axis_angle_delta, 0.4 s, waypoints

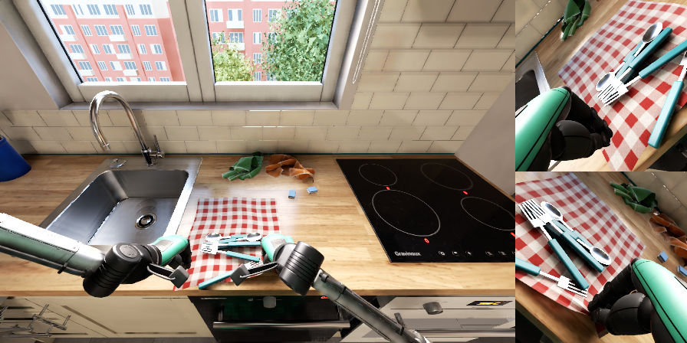R 331 -31 193, -3 3 -100, 98 20 -2, 0, tips 13 42 125, 23 49 125, 4 51 126, -13 47 122, -28 49 110. L 327 194 193, -3 -3 -100, -98 21 2, 0, tips 13 -46 124, 21 -53 126, 3 -47 125, -13 -48 121, -27 -50 110. Base. Head 0 39. Camera 90 0 714, 77 0 -64, 0 -100 0

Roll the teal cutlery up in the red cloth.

right position: 0.6 -0.1 1.4; thumb: 0.5 2.9 -1.4; index: -0.3 -1.5 -0.7; middle: 0.1 -0.8 -0.4; ring: 0.0 0.0 0.0; little: 0.0 0.0 0.0
left position: 0.6 0.0 1.3; thumb: 0.2 -0.5 -0.3; index: 0.0 0.7 -0.3; middle: 0.1 -0.1 -0.1; ring: 0.0 -0.3 0.0; little: 0.0 -0.2 0.0
head: 0.1 0.1
